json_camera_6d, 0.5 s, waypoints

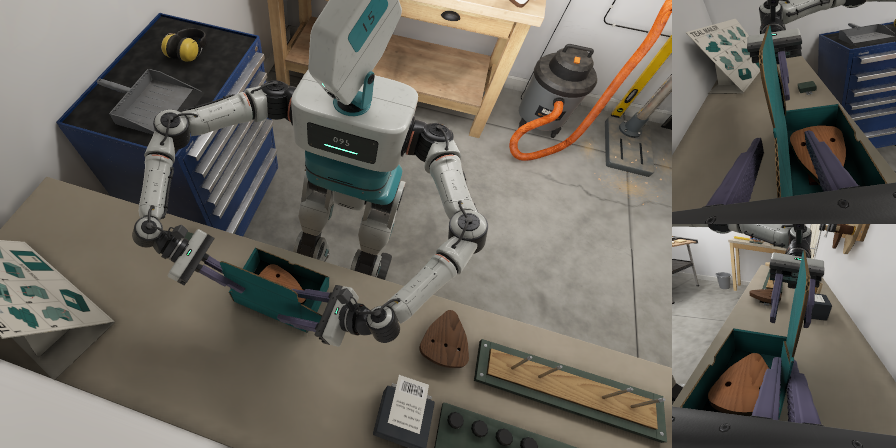R -241 156 1061, 81 53 25, -36 79 -49, 9. L -114 203 1036, -84 -5 55, 36 -79 49, 60. Base. Camera 1151, 3 -52 -85
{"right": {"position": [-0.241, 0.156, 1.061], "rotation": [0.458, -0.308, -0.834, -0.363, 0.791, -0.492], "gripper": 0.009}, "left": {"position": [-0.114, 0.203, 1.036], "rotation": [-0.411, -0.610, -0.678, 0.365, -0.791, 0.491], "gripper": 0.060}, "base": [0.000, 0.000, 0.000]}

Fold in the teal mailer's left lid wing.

{"right": {"position": [-0.241, 0.156, 1.061], "rotation": [0.458, -0.306, -0.835, -0.363, 0.793, -0.490], "gripper": 0.004}, "left": {"position": [-0.079, 0.216, 1.029], "rotation": [-0.413, -0.606, -0.680, 0.357, -0.794, 0.492], "gripper": 0.060}, "base": [0.000, 0.000, 0.000]}
